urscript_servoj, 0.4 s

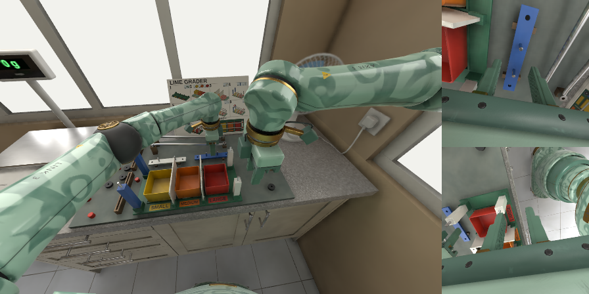R joints 113 27 -98 118 -106 100 -41, 355 -69 223, -1 0 -100, -99 -17 1, 32. L joints 83 5 -84 48 111 -104 -4, 583 61 80, 0 -1 -100, 98 18 0, 44. Torso joints 402. Base. Camera 128 4 533, 72 3 -70, 4 -100 0
servoj([1.9661, 0.4645, -1.7066, 2.0653, -1.8426, 1.7402, -0.7144]) # right
rq_move(180) # right
servoj([1.4499, 0.0831, -1.4715, 0.8419, 1.9452, -1.8105, -0.0670]) # left
rq_move(153) # left
set_torso([0.402])
set_base([0.000, 0.000, 0.0000])

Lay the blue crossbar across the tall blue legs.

servoj([1.4266, 0.0786, -1.4697, 0.8161, 1.9165, -1.7818, -0.1040]) # left
